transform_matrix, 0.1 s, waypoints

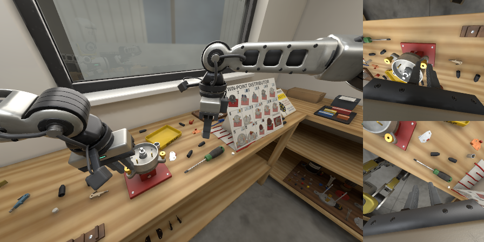R 399 -199 188, 0 0 -100, 85 -53 0, 25. L 386 52 131, 24 -20 -95, 3 98 -20, 16. Base. Head -18 31. Camera 125 -27 414, 82 -26 -51, -31 -95 0
right matrix: 0.535 0.845 -0.003 0.399 0.845 -0.535 -0.002 -0.199 -0.003 -0.001 -1.000 0.188; gripper: 0.025
left matrix: -0.971 0.030 0.238 0.386 -0.019 0.980 -0.199 0.052 -0.239 -0.197 -0.951 0.131; gripper: 0.016
base: 0.000 0.000 0.000
head: -0.311 0.540

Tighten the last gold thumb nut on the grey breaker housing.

right matrix: 0.536 0.844 -0.005 0.400 0.844 -0.536 0.001 -0.199 -0.002 -0.005 -1.000 0.188
left matrix: -0.972 0.025 0.235 0.386 -0.022 0.980 -0.199 0.050 -0.235 -0.198 -0.952 0.127; gripper: 0.008
